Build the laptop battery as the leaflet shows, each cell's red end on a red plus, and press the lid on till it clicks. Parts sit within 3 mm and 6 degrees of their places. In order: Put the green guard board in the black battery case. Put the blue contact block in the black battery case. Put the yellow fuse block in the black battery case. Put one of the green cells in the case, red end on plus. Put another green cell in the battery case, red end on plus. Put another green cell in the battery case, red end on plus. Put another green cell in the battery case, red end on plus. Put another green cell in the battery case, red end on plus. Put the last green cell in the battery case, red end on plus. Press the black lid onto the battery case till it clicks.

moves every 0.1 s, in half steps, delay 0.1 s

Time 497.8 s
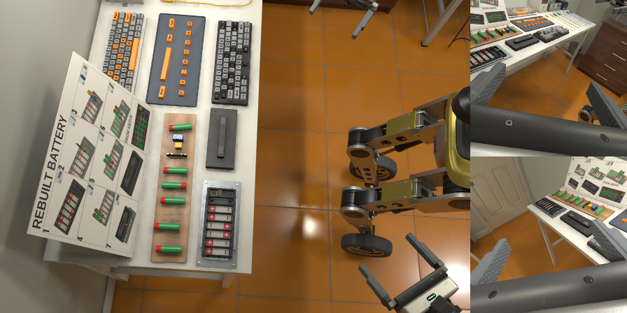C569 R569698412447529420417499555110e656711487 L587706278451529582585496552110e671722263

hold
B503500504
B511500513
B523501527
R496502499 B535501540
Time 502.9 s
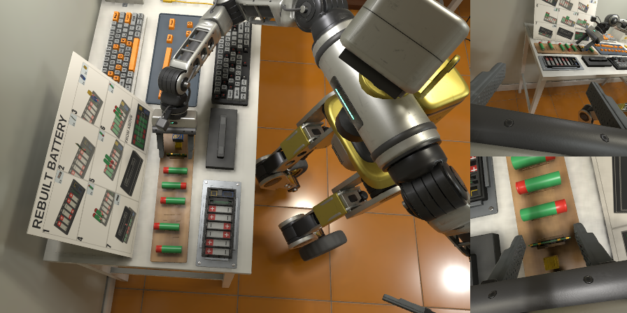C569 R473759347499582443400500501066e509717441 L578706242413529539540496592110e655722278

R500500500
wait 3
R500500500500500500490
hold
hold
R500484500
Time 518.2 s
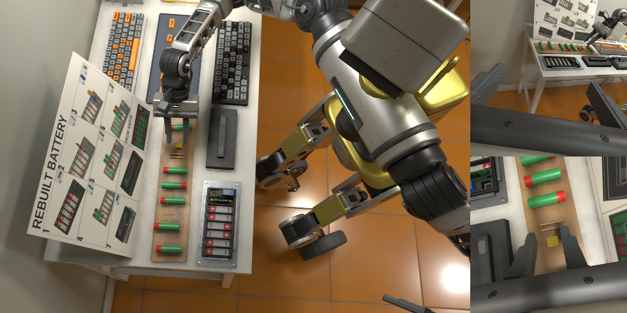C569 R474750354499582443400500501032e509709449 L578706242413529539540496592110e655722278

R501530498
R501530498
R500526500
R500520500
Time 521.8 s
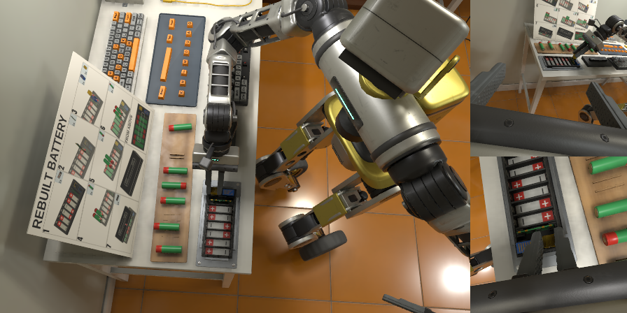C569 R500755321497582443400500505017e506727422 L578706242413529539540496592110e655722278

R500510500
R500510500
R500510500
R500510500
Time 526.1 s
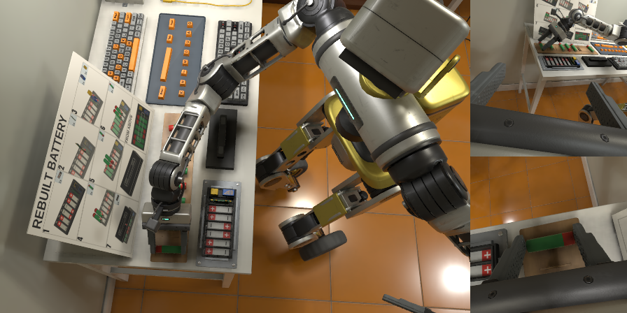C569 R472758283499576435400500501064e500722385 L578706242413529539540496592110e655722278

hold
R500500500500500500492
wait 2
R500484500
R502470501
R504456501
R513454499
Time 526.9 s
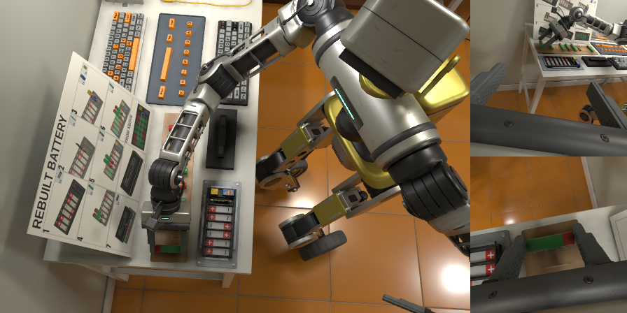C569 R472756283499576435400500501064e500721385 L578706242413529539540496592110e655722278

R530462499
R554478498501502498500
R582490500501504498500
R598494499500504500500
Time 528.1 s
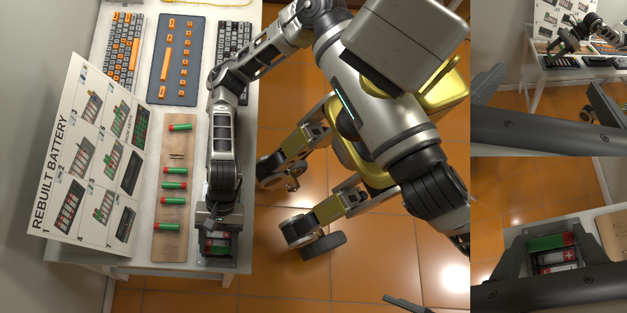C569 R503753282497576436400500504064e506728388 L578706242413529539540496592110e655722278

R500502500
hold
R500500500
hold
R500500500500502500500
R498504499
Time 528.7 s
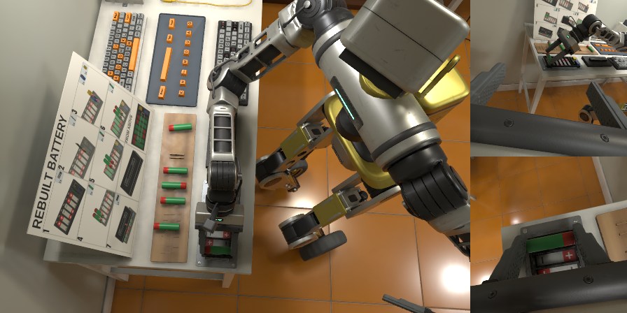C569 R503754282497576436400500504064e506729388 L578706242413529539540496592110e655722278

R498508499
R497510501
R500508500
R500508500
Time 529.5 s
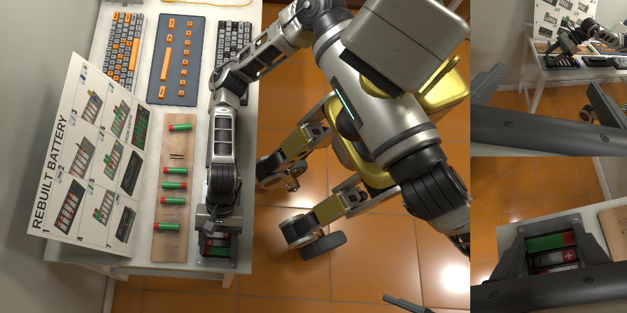C569 R503758282497576436400500505064e507730388 L578706242413529539540496592110e655722278

R500502500
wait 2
R500502500500500500510
R500502500500500500507
hold
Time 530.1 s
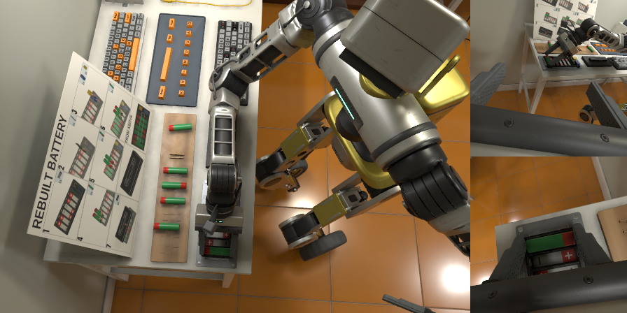C569 R503758282496576436400500505066e507730389 L578706242413529539540496592110e655722278

hold
R500490500
R500476500
R494464501
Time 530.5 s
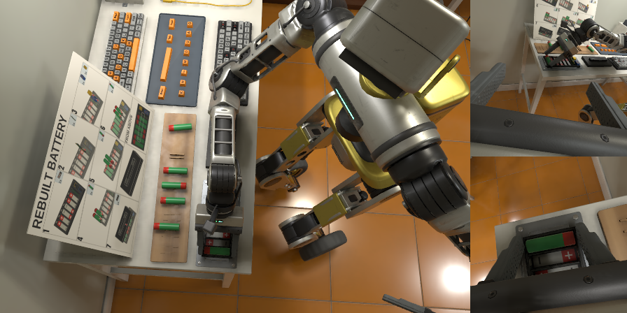C569 R503758282497576436400500505071e507730388 L578706242413529539540496592110e655722278

R484458506
R465464515500500500504e484488509
R442480528
R421492538501498498500
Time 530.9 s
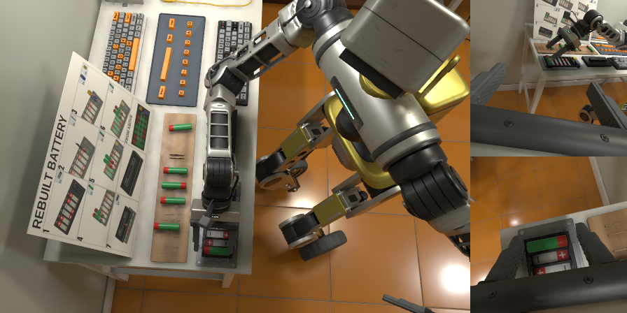C569 R499750284496576435400500505071e504727389 L578706242413529539540496592110e655722278

R402496545
R402496545
R414498541
R434500530
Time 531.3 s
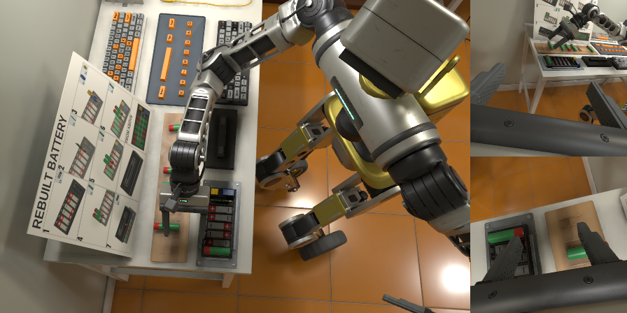C569 R480749293498577436400500504075e499723396 L578706242413529539540496592110e655722278

R458510520
R476512510
hold
hold
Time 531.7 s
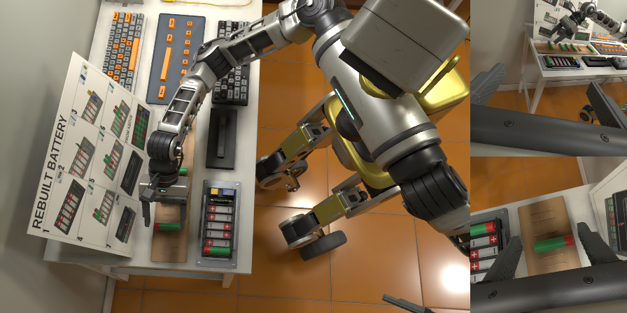C569 R470750298498577436400500504075e497721399 L578706242413529539540496592110e655722278

hold
hold
R501512498500498500500
R501524498
R501530498500498500500
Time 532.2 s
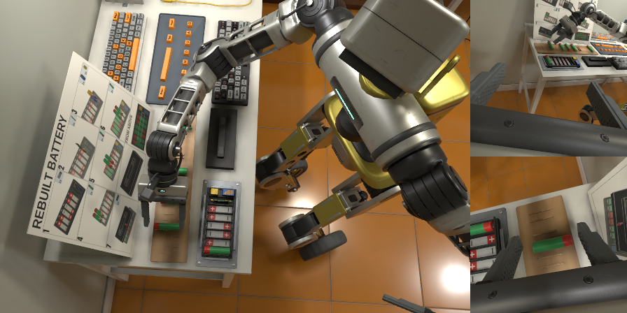C569 R470751297498577436400500504075e497721399 L578706242413529539540496592110e655722278

R500528500
R500526500
R500520500
R500512500
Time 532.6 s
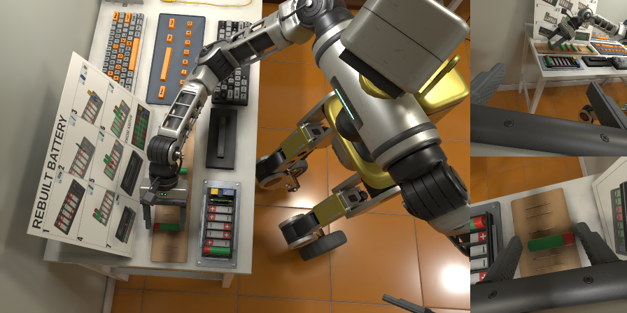C569 R470757297498577436400500503075e498723399 L578706242413529539540496592110e655722278

hold
hold
R500500500500500500484
hold
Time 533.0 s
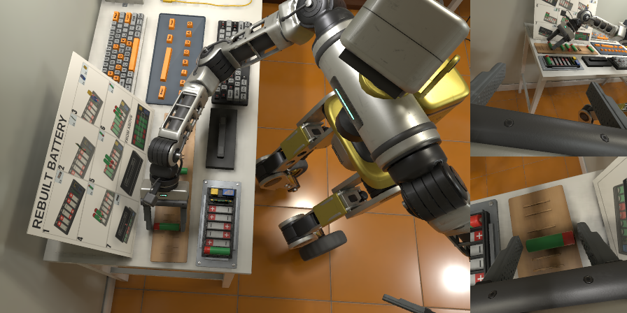C569 R470759297498577436400500503075e499723399 L578706242413529539540496592110e655722278

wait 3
R500500500500500500492
hold
hold
R500484500
R500466500
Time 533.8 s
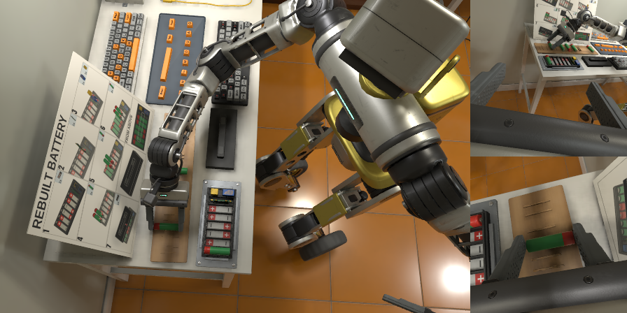C569 R470759297498577436400500503064e499723399 L578706242413529539540496592110e655722278

R506452499
R515450496
R536464490
R560478483
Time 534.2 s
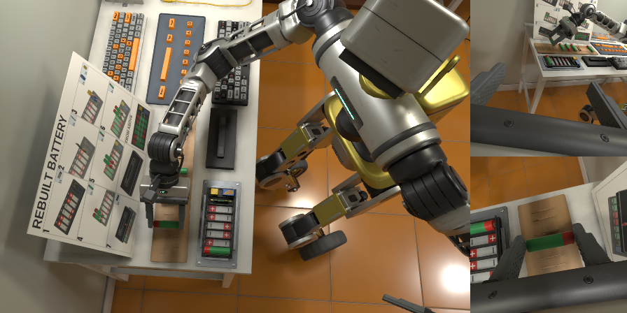C569 R471750297498577436400500503064e497721399 L578706242413529539540496592110e655722278

R588490473500502500500e520522485
R605494470e526528476
R604498471500502500500
R589502476
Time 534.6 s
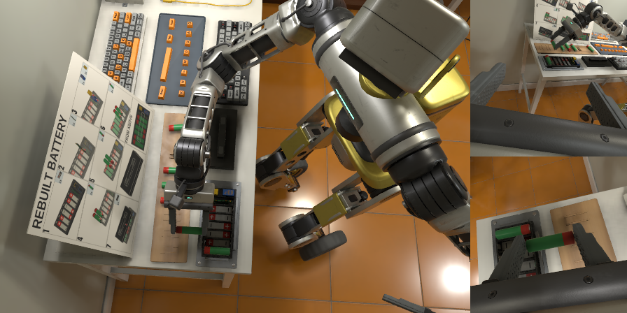C569 R488747292497577436400500504064e500724396 L578706242413529539540496592110e655722278

R561516481
R537530489
R515534496
R506530499
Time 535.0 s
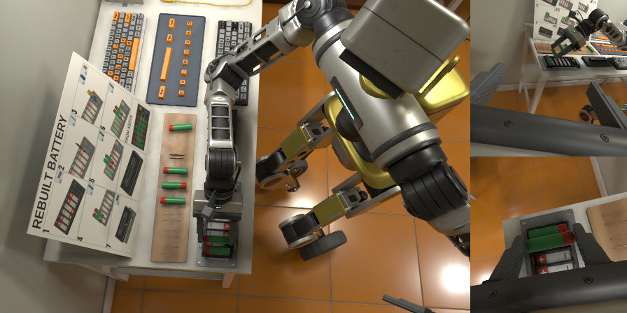C569 R502750288497577436400500504064e504728392 L578706242413529539540496592110e655722278

R500520500
hold
R499502502500502500500
hold
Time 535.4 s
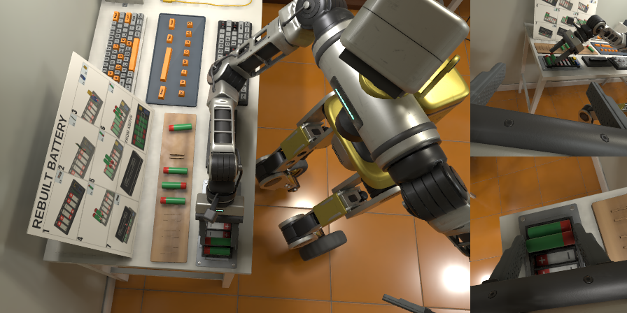C569 R503754288497577436400500504064e506730393 L578706242413529539540496592110e655722278

hold
hold
R501502498
R501506498
R503508499
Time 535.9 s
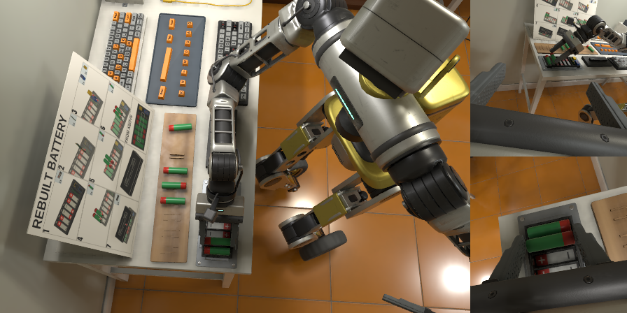C569 R503755288497577436400500505064e506730393 L578706242413529539540496592110e655722278

R502508501
R499510502
R497510501
R500510500
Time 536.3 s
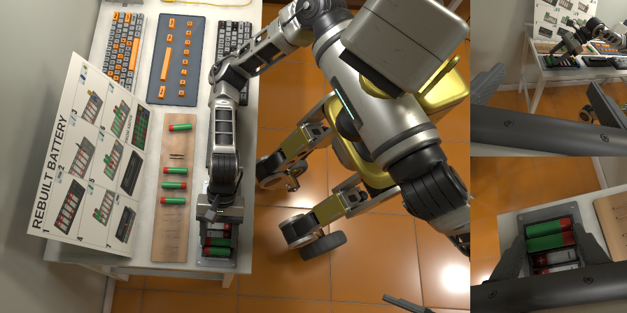C569 R503757288497577436400500505064e507730393 L578706242413529539540496592110e655722278

R500508500
R500506500
hold
hold
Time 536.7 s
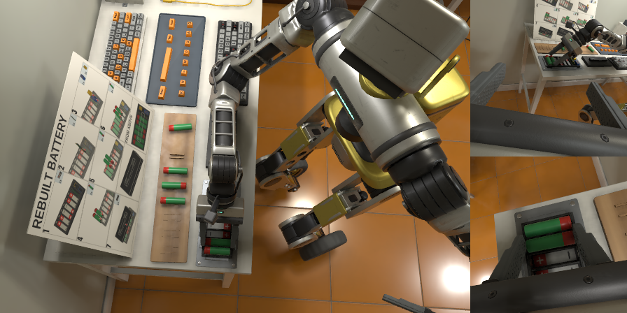C569 R503758288497577436400500505064e507731394 L578706242413529539540496592110e655722278

R500500500
hold
R500500500500498500510
R500500500500498500507
R500500500500500500500
hold
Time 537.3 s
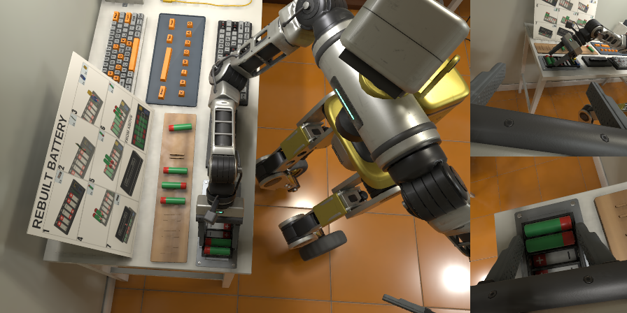C569 R503758288497577436400500504071e507731394 L578706242413529539540496592110e655722278

R500492500
R500478500
R495464504
R490456510
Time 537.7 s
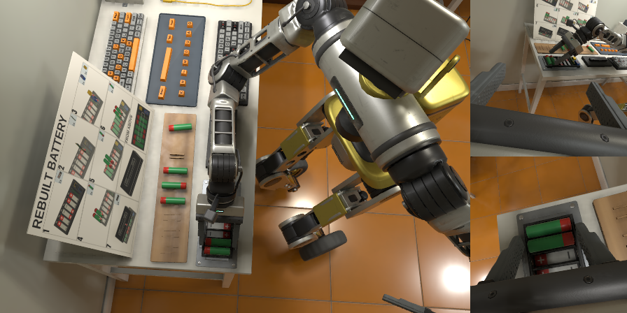C569 R503755288497577436400500505071e506730394 L578706242413529539540496592110e655722278

R478462529500500500504
R460476548500498500500
R445490567
R433496580500498500500
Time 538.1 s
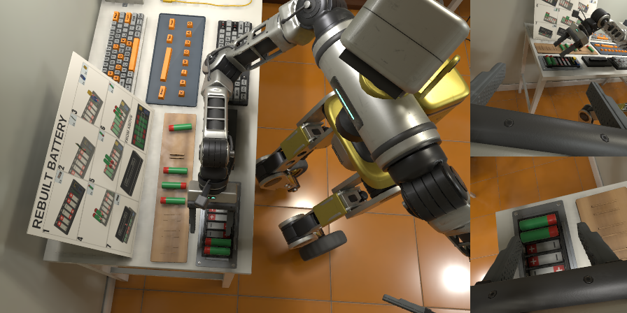C569 R497748296497577436400500504075e503727398 L578706242413529539540496592110e655722278

R428500589500496500500
R425498592
R431500584500498500500
R442502572500498500500
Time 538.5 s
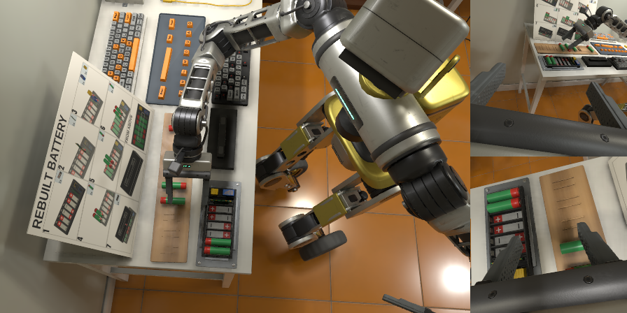C569 R482748314499576436400500502075e500723416 L578706242413529539540496592110e655722278

R456506555
R472512534
R486514517
R494508505
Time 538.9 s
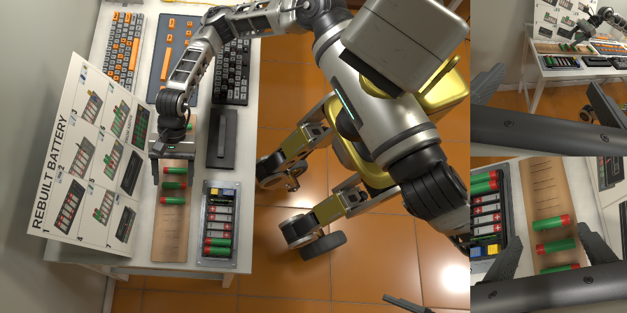C569 R473750324499576435400500501075e501719426 L578706242413529539540496592110e655722278

hold
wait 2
R500512500
R500524500
R500530500
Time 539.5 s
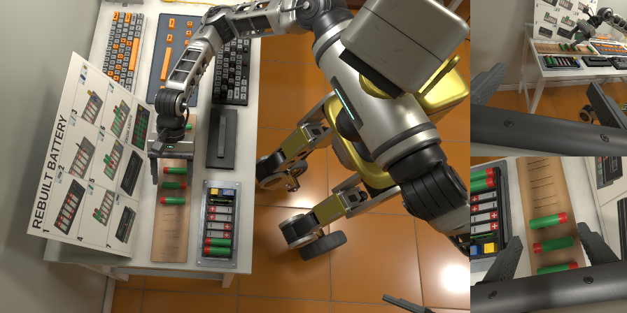C569 R473751325499576435400500501075e501719426 L578706242413529539540496592110e655722278

R501528498
R502526501
R500520500
R500510500
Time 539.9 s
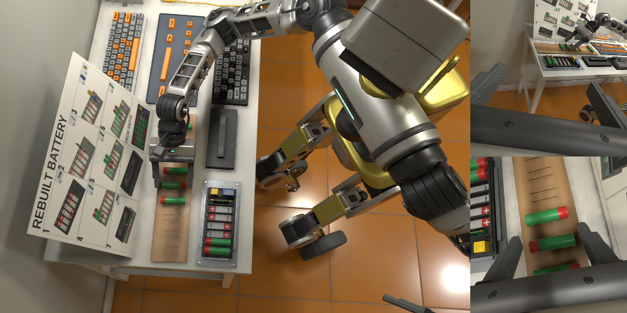C569 R473757325499576436400500501075e502721426 L578706242413529539540496592110e655722278

R500504500
hold
R500500500500500500484
hold
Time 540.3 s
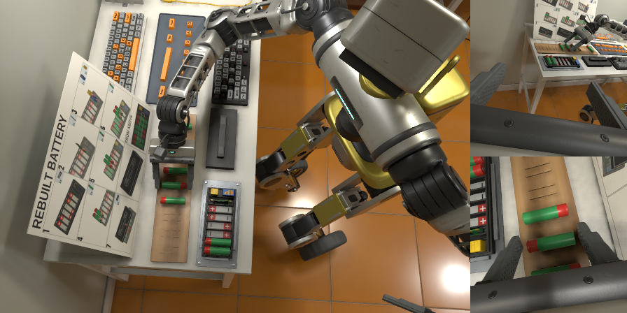C569 R473758325499576436400500501075e503722426 L578706242413529539540496592110e655722278

hold
hold
R500500500500500500492
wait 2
R500482500
R500464500
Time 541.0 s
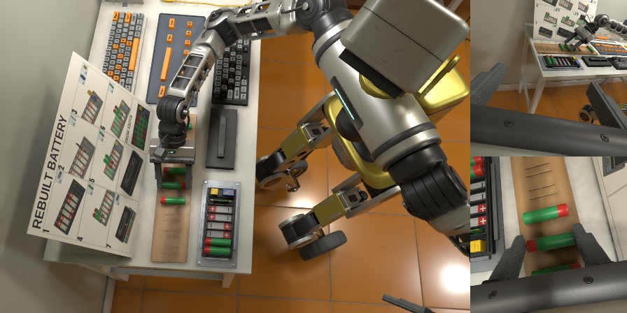C569 R473758325499577436400500501064e503722426 L578706242413529539540496592110e655722278

R504448493
R516448484
R537460463
R559478438
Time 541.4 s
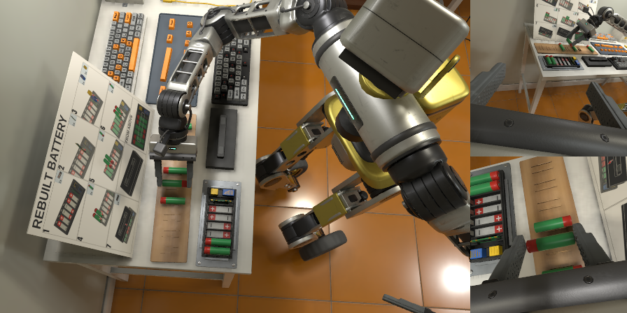C569 R475748323499576436400500501064e500719425 L578706242413529539540496592110e655722278

R578490417500502500500e503530427
R589494408500504500500
R589498411500504500500
R579500419500504500500
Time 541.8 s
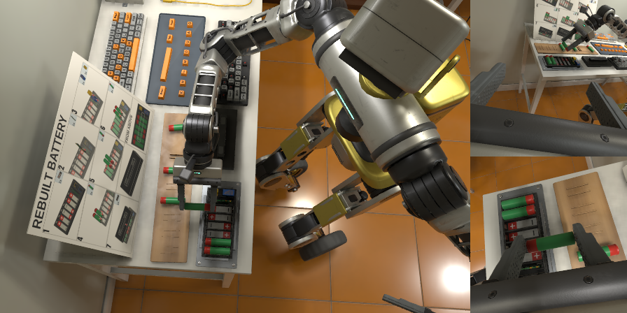C569 R492746305498577436400500503064e501724411 L578706242413529539540496592110e655722278

R558516440
R536532461
R516538484
R506534495
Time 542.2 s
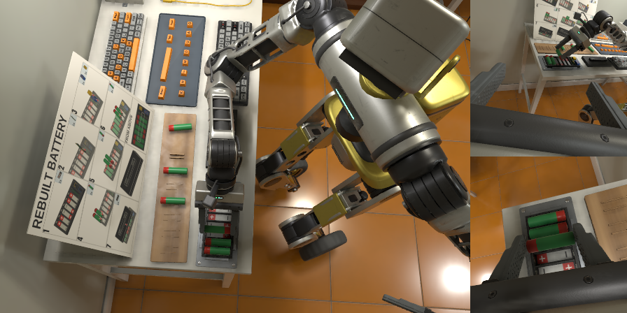C569 R502749294497577436400500504064e504728398 L578706241413529539540496592110e655722278

R502522501
R499510502
hold
hold
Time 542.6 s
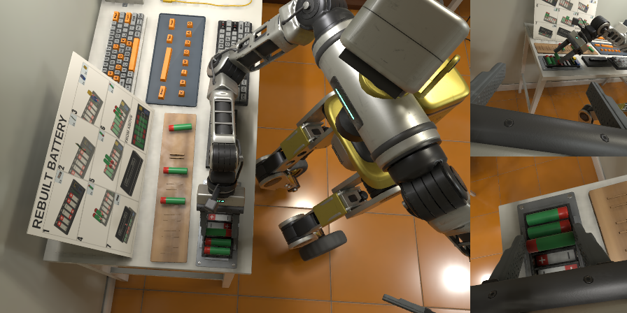C569 R503754293497577436400500504064e506730399 L578706242413529539540496592110e655722278

hold
R500500500
R500504500
R501508498
R501510498
R500510500
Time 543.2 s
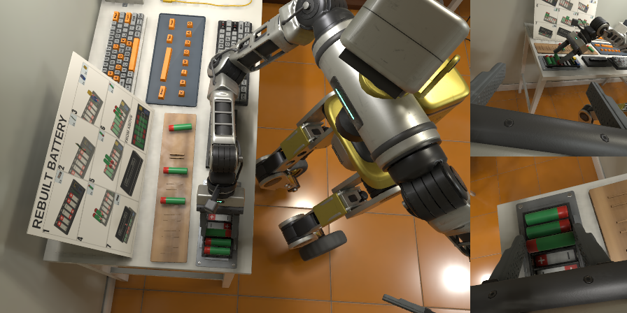C569 R503755293497577436400500504064e506730399 L578706242413529539540496592110e655722278

R500510500
R500510500
R500510500
hold
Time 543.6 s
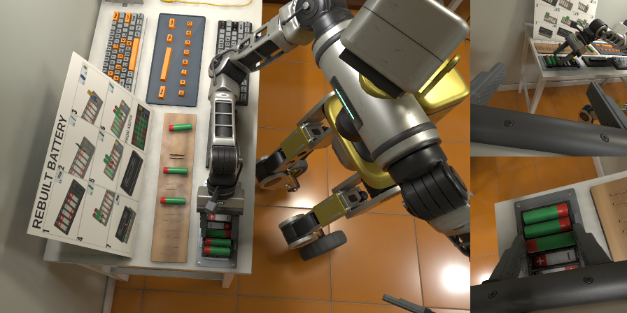C569 R503758293497577436400500504064e506731399 L578706242413529539540496592110e655722278

R500504500
hold
R500500500
hold
R500500500500502500510
R500500500500502500507
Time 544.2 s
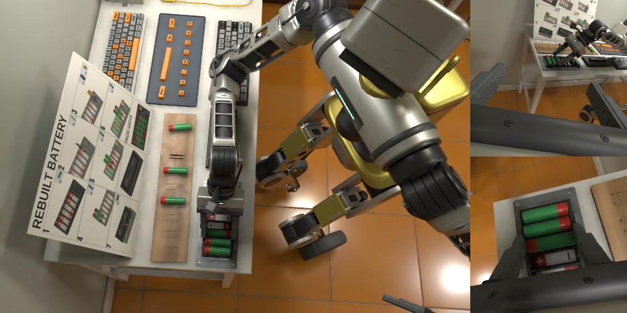C569 R503758293497577436400500504064e507731399 L578706242413529539540496592110e655722278

hold
hold
R500490500
R500476500
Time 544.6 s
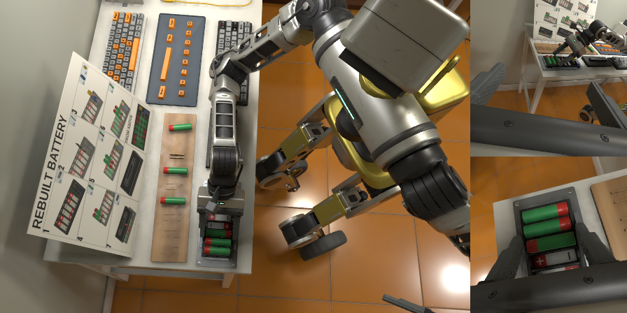C569 R503758293497577436400500505071e507731399 L578706242413529539540496592110e655722278

R494464505
R487460513503498499500
R466468528506498499504
R444482544508498498500
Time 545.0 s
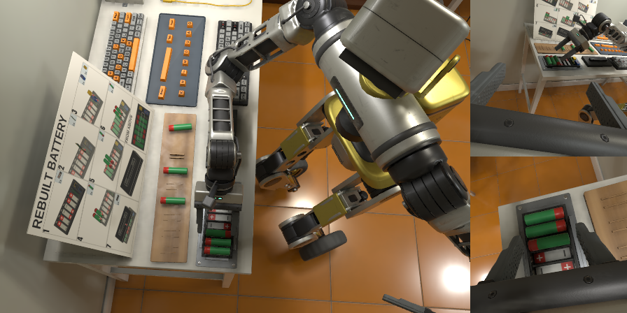C569 R501751295497577437400500504071e504729399 L578706242413529539540496592110e655722278

R425498560513498499500
R410502572516496498500
R410504572514496500500
R419504566514498500500
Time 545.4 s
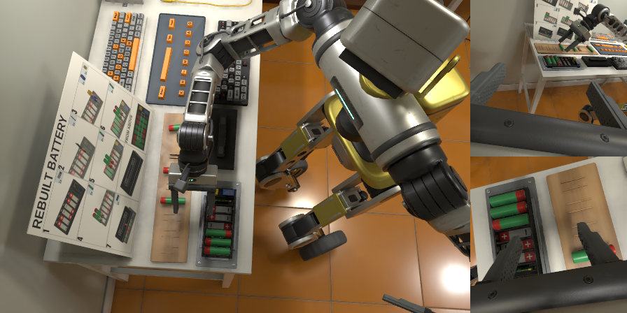C569 R484750309499583444400500502075e499723407 L578706242413529539540496592110e655722278

R440508549510498500500
R461514532507498500500
R480516518
hold
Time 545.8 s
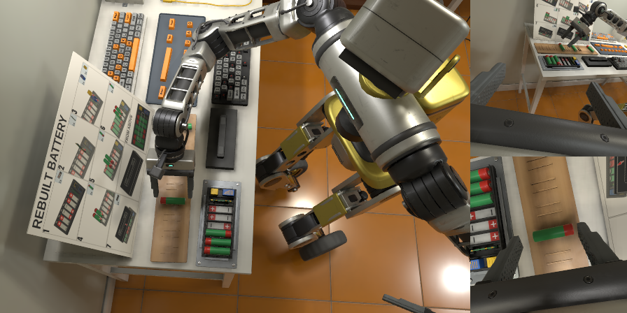C569 R473752318500586450400500501075e496718413 L578706242413529539540496592110e655722278

hold
hold
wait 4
R500512500
R500524500
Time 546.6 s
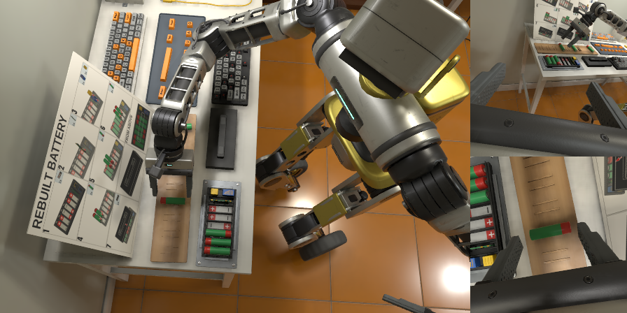C569 R473753318500587450400500501075e496718413 L578706242413529539540496592110e655722278

R500530500
R500528500
R500526500
R500520500
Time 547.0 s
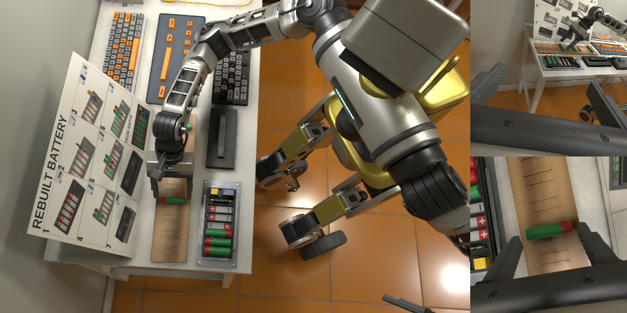C569 R473758318500587450400500501075e497720413 L578706242413529539540496592110e655722278

R500510500
hold
hold
R500500500500500500484
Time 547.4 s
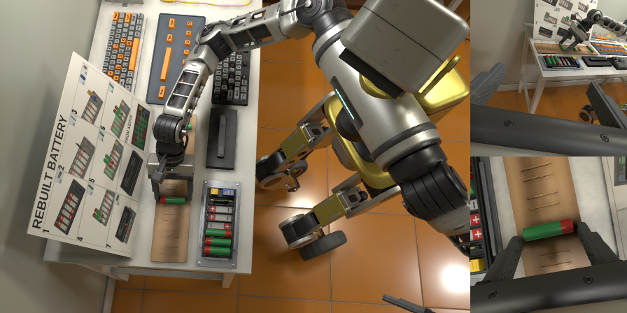C569 R473761318500587450400500501075e498721413 L578706242413529539540496592110e655722278

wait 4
R500500500500500500492
hold
hold
R500484500
